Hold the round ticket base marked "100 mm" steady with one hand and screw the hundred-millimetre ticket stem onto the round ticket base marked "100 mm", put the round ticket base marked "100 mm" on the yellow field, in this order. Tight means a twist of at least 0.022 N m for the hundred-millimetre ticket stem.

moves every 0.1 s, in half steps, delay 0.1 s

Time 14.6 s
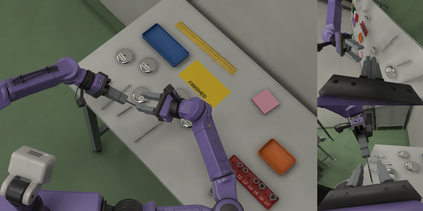C566 R500905436419545537541500591040e565887335 L486909438585546474456589515005e378857402

R502538540498556499500 L460490512514500542500
R500540540498556499507 L456490513516500547500
R500542540498556499500 L453488516516500549500
R500542540498556499506 L453488516517500552500
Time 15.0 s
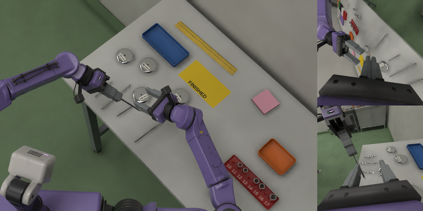C566 R500910442433547557565500576054e565889332 L481907439574563477440577520005e382849397

R498542539498556499500 L450486518517500552500
R498540539500554500507 L450486518517500552500
R497540537500554500500 L450484518517500552500
R498532531500546500500 L457488516514500542500
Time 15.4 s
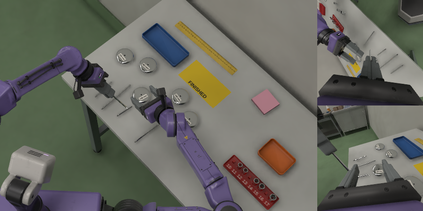C566 R501917449453549573584501554067e565888334 L474906442554582483422557526005e388843391

R498520520 L472492510510500528500e510500495
R498508512502516501500 Le484512518
Le464524533
Le458530539
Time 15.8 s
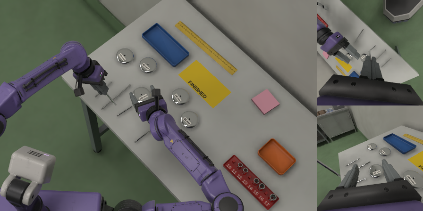C566 R500921452467548581593501537067e565886338 L469904444538592488413540529005e392842389

R500500500500502500507 Le458536539
R500510506498510499500 L491496503503500509500e473532531
R501522515499526497509 L474490508507500523500e498518514
R502534526499540497500 L460486514511500537500
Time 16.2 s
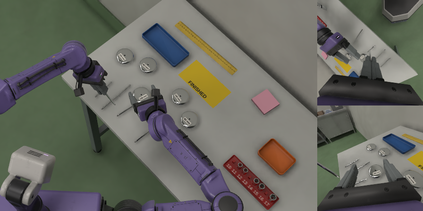C566 R500922453469548582594501535074e564886339 L468904444536592489412538530005e386847394

R502538532499550497505 L452484518515500545500
R502536532500550500500e478478588 L455484515515500545500
R502530528500546500500 L460484512514500540500
R499524523502538501500 L467486510510500533500
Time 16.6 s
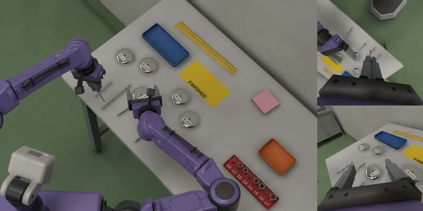C566 R501927457488550586599500513086e562881350 L462902446517598495407518531005e390847393

R499518516500528500500 L475490507508500526500
R499514510500520500500 L482492505
L491496503503500509500
hold
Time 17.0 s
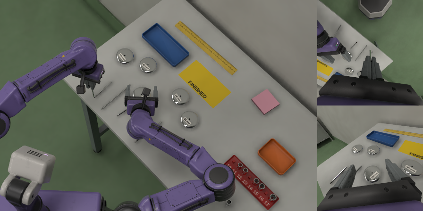C566 R501931460503550587600500496086e559880359 L458900447502600500405502532005e394846391

hold
hold
hold
hold
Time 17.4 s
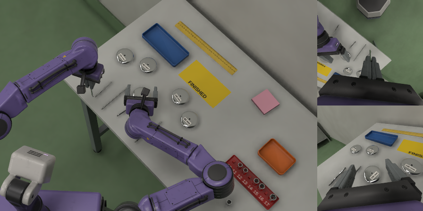C566 R501931460505550586600500493086e559879360 L457900448500600500405500532005e395846391

R498516506
R498534512
R497554516
R497564516
R498562512
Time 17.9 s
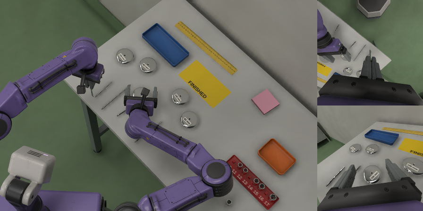C566 R501935462505550586600500494086e558880362 L457900448500600500405500532005e395846391

R498554506
R499540502
R500526500
hold
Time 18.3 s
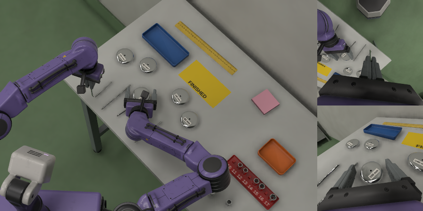C566 R500944463506550586600500493086e556882366 L457900448500600500405500532005e395846391

hold
hold
hold
R500502500500500500460
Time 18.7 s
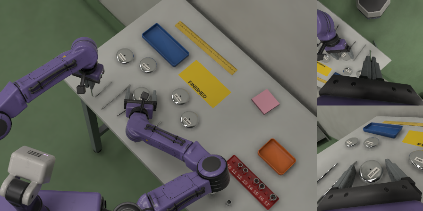C566 R501945463506550587600500494086e556883367 L457900448500600500405500532005e395846391

R500502500500500500460
R500502500500500500460
R499502502498500499490
R500502500498500499490
R500502500500500500490
hold
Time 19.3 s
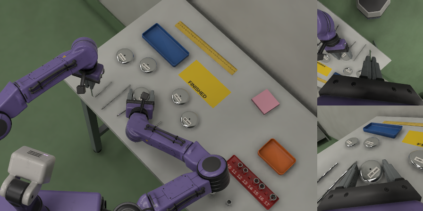C566 R501945463506549587600500494070e556883367 L457900448500600500405500532005e395846391

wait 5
R500476500 L498500499500476500500
R496448499 L498500499500450500500
R473422485 L498500499500428500500
R445416468500500500500 L498498499500420500500
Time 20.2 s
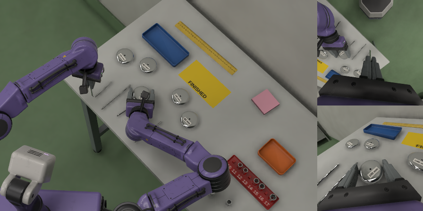C566 R500942463506550587600500494070e556882366 L457900448500600500402500518005e395846390

R415434445 L498498499500418500500
R392458436 L497498501500416500500e504500495
R375480437 L497500501500416500500
R365492444 L497500501500416500500e498500499
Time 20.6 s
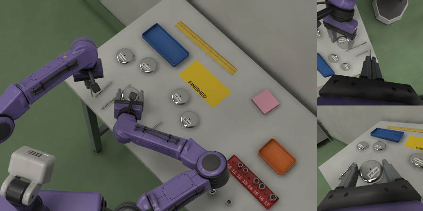C566 R488932456506550586600500494070e555878367 L457900448500600500403500475005e397845389

R359494448 L498500499500416500500e497500501
R361496449 L498500499500416500500
R376488456 L498500499500416500500e497502501
R398482469 L498500499500416500500e495502503
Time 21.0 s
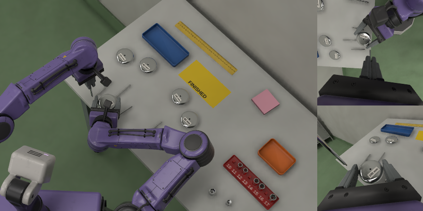C566 R468931448506550586600500493070e543873382 L457900448500600500423500436005e397845389

R437478501 L498498499500414500500
R467478529 L498500499500418500500
R488484536 L500500500500440500500
hold
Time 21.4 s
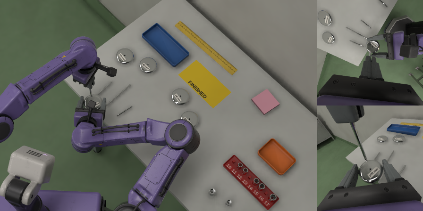C566 R457928448506550586600500493070e532870390 L456900448500600500458500409005e397845389

hold
hold
hold
L498498499500498500500
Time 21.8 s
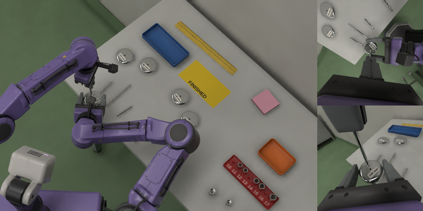C566 R457928450506550586600500494070e532870390 L456900448500600500467500405005e398844388

hold
hold
hold
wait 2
L503512499
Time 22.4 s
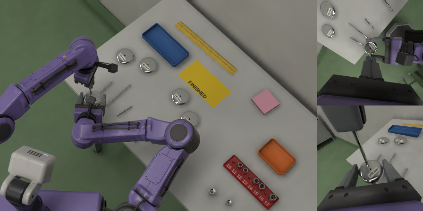C566 R457927450506550586600500494070e532870390 L456900448500600500468500405005e398844388

L505524497e493508508
L506528496e490510511
L503526497e487508513
L503518499e491508510
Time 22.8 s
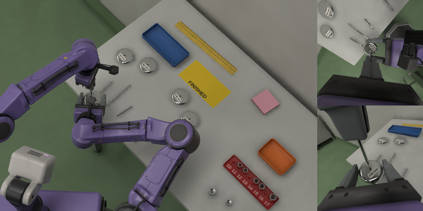C566 R457928450506550586600500494070e532870390 L457903448500600500468500405005e397845389

L501514498
hold
hold
hold
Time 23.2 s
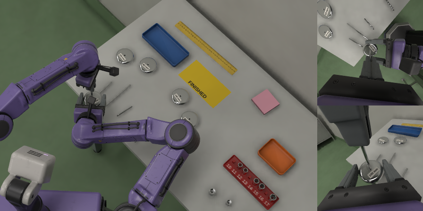C566 R457928450506550586600500494070e532870390 L457905448500600500468500405005e396846390

hold
L500502500500546500500
L500502500500594500500
L500504500500634500500
L498504499500650500500e477520524
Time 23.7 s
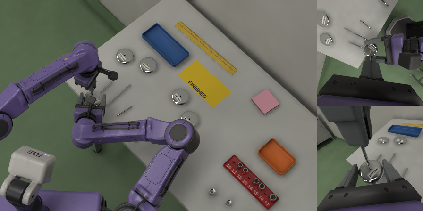C566 R457928450506550586600500493070e532870390 L457905448500600500445500416005e395846391

L498504499500656500500
L498504499500660500500
L498502499500660500500e479530527
L500502500500660500500
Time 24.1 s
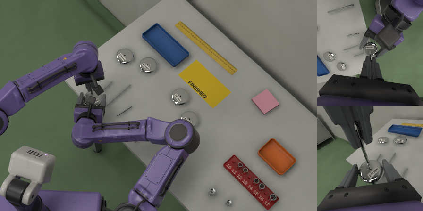C566 R457928450506550586600500494070e532870390 L457905448500600500402500482005e392849394

L500504500498660499500
L500504500498660499500e486536525
L501504498500660500500
L501504498500660500500
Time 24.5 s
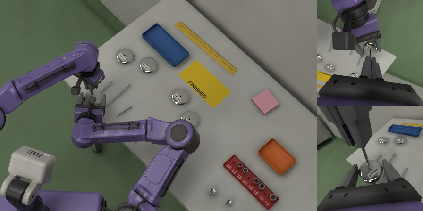C566 R457928450506550586600500493070e532870390 L457905448500600500421500561005e390854397

L501504498500662500500e489538520
L501504498500662500500
L500502500500662500500e493546521
L500502500500660500500
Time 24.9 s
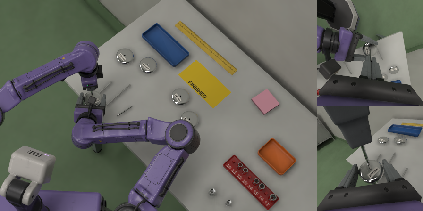C566 R457928450505550586600501493070e532871390 L457905448500600500492500600005e388859400

L500502500500660500500
L501504498500660500500e500542515
L501504498500660500500
L501504498500662500500
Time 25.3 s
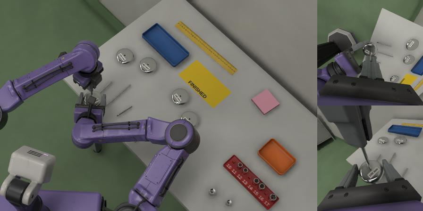C566 R457928450506550586600500493070e532870390 L457905448500600500569500573005e387864403

L501504498500662500500e505542510
L501504498500662500500
L501502498500660500500e508546507
L500502500500660500500
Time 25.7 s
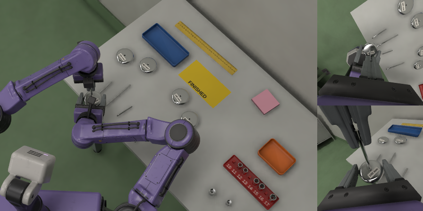C566 R457928450506550586600500493070e532870390 L457905448500600500600500497005e388870404

L500504500500660500500
L500504500500660500500e505518504
L498504499500660500500
L499502497500662500500
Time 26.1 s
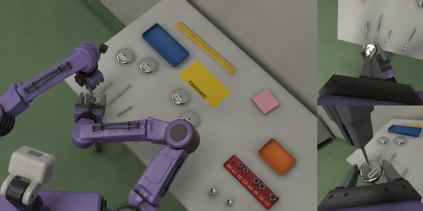C566 R457928450506550586600500494070e532870390 L457905448500600500565500424005e389876405

L499504497500662500500
L500502500499654502500e516532497
L500498500499614502500
L500492500500568500500
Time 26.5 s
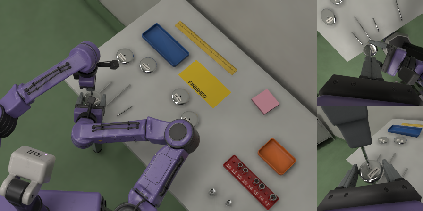C566 R457928450506550586600500493070e531870391 L457905448500600500488500401005e390878405

hold
L498492499500512500500
hold
hold
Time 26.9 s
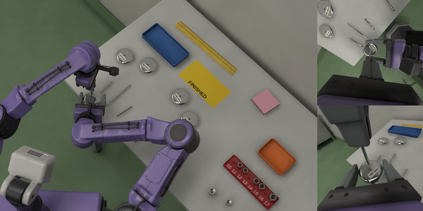C566 R457927450506550587600500494070e532870390 L457905448500600500469500405005e391880405

hold
L500496500500454500514
L500498500500408500511e492478499
L500498500500368500500
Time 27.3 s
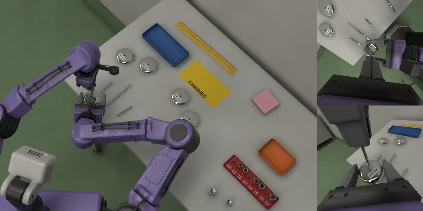C566 R457927450506550586600500494070e532870390 L457904448500600500477500403019e391879405

L501502498500350500500e487470500
L500502500500344500500
L499502497500342500500
L498502499500342500500e489466496
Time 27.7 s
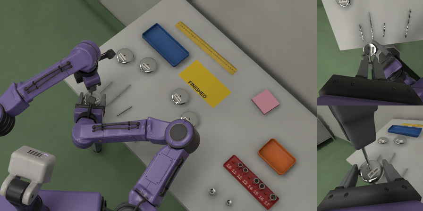C566 R457927450506550586600500494070e532870390 L457904448500600500551500414016e390874405

L498500499500340500500
L500500500500340500500
L500502500500340500500e495462490
L500500500500342500500
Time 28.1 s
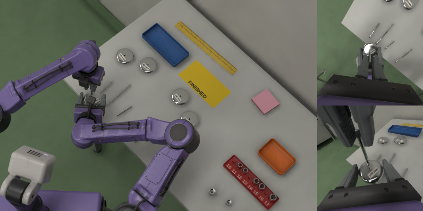C566 R457928450506550586600500494070e532870390 L457905448500600500598500481016e388869404

L500500500500342500500e497468489
L500498500500342500500
L500500500500340500500
L500500500500340500500e503464484
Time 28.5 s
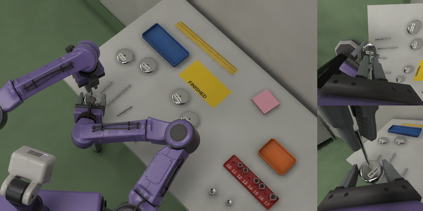C566 R457927450506550586600500494070e532870390 L457905448500600500580500560016e388863402

L498500499500340500500
L498498499500342500500e505468485
L498498499500342500500
L500498500500342500500
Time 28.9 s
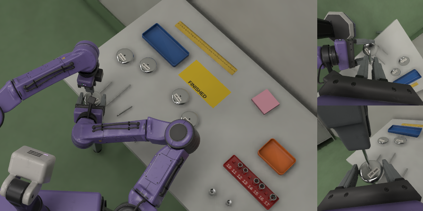C566 R457927450506550586600500494070e532870390 L457905448500600500509500600016e388857400

L500498500500340500500e513470479
L500498500500340500500
L500498500500340500500
L498498499500342500500e516474478
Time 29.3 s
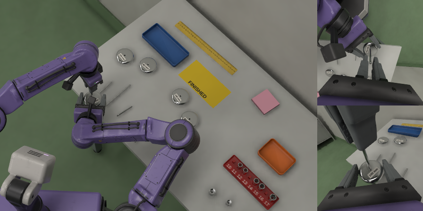C566 R457928450506550586600500494070e532870390 L457905448500600500432500573016e390853397

L500500500500342500500
L498500499500342500500
L500500500500340500500e519480479
L500498500500340500500
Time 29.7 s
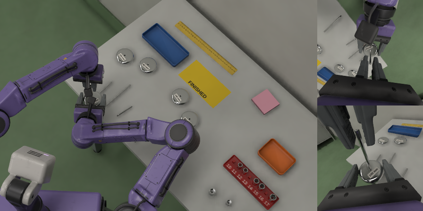C566 R457927450506550586600500494070e532870390 L457905448500600500400500499016e393849393

L501498498500340500500
L501498498500342500500e514488483
L498498499500356500484
L500500500500434500500
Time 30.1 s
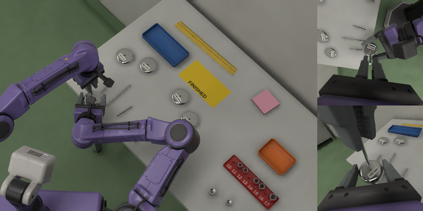C566 R457927450506550586600500494070e532870390 L457905448500600500434500425013e397846390

L500500500500524500500e489506507
L500500500500600500500
L498500499500638500500
L498500499500652500500e475520526
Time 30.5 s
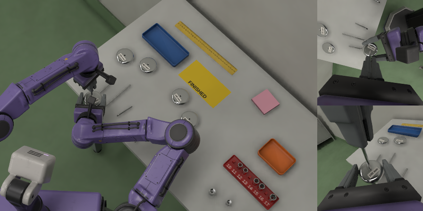C566 R457928450506550586600500493070e532870390 L457905448500600500429500429005e396846390

L498500499500656500500
L500500500500658500500
L500500500498660499500
L500500500498660499500e482530524
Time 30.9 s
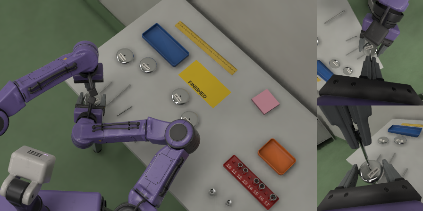C566 R457928450506550586600500493070e532870390 L457905448499600500400499503005e393849394

L500500500498658499500
L500500500500658500500e481534525
L500500500500658500500
L500500500500658500500
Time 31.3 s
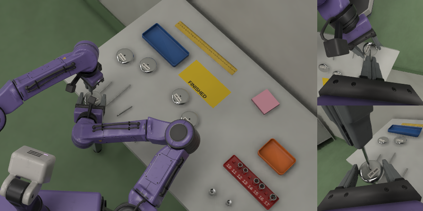C566 R457928450506550586600500493070e532870390 L457905448500600500436500577005e390853397

L501500498498660499500e490536518
L501500498500660500500
L501500498500660500500
L500498500500658500500e494538517
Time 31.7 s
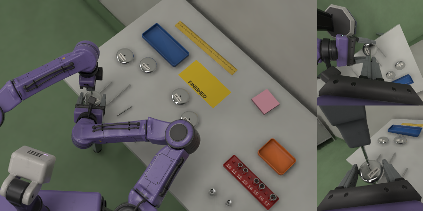C566 R457928450506550586600501493070e532870390 L457905448500600500514500599005e388858400

L500500500498658499500
L500500500498658499500
L500500500498658499500e502544513
L501500498500658500500
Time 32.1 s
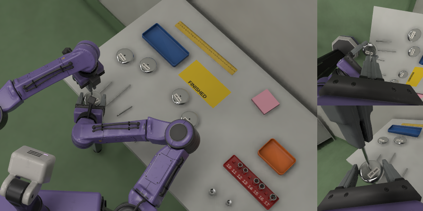C566 R457927450506550586600500493070e532870390 L457905448500600500583500556005e388864402

L501500498500660500500
L501500498500660500500e504540508
L501500498498660499500
L500500500498658499500
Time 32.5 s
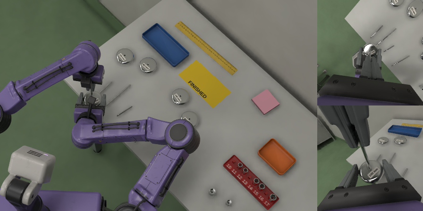C566 R457927450506550586600500493070e532870390 L457905448499600500597501475005e388870404

L500500500498658499500
L498500499500658500500
L498500499500658500500
L498500499500658500500
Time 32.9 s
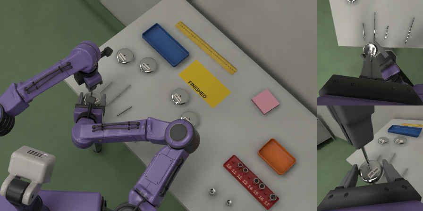C566 R457927450506550586600500494070e532870390 L457905448500600500547500412005e389875405

L500500500500652500500e515532500
L500500500500614500500
hold
hold
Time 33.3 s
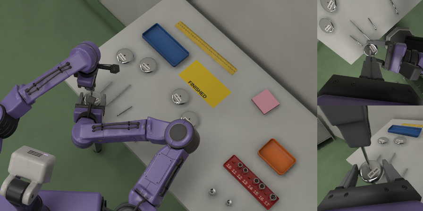C566 R457928450506550586600500494070e532870390 L457905448500600500476500403005e391879405

L498500499500510500500
hold
hold
L500500500500454500514e498494499
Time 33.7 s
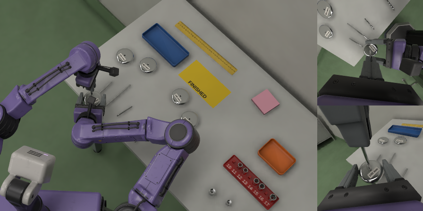C566 R457928450506550586600500494070e531870390 L457905448500600500468500405005e391880405

L500498500500406500511
L501498498500366500500
L501498498500350500500e485462500
L498498499500344500500
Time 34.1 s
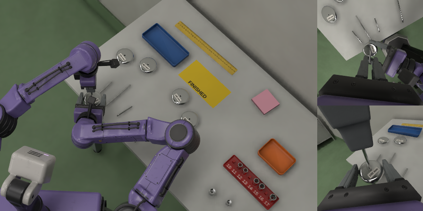C566 R457928450506550586600500494070e532870390 L457905448500600500513500401016e390878405

L498500499500342500500e489462496
L500500500500342500500
L500500500501342498500e491464495
L500498500501342498500
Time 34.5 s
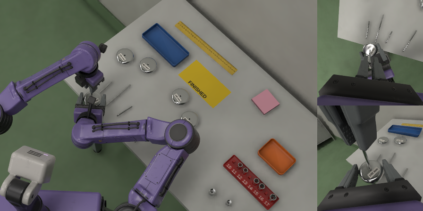C566 R457928450506550586600500494070e532870390 L457905448499600500582500442016e389872404

L498498499500340500500e494464492
L498498499500340500500
L500498500500340500500
L500498500500342500500e502464488
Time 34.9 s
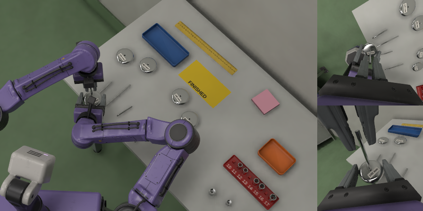C566 R457927450506550586600500494070e532870390 L457905448500600500597500522016e388866403

L500498500500342500500
L500498500500342500500
L500500500500340500500e506468483
L501500498500340500500
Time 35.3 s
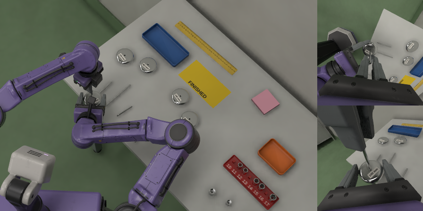C566 R457928450506550586600500494070e532870390 L457905448500600500549500587016e388860401

L498500499500340500500
L498498499500342500500e508468482
L498498499500342500500
L500498500500342500500
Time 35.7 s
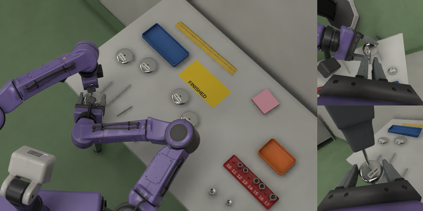C566 R457927450506550586600500494070e532870390 L457905448500600500468500595016e389855398

L500500500500340500500e515474480
L500498500500340500500
L500498500500340500500
L498498499500342500500
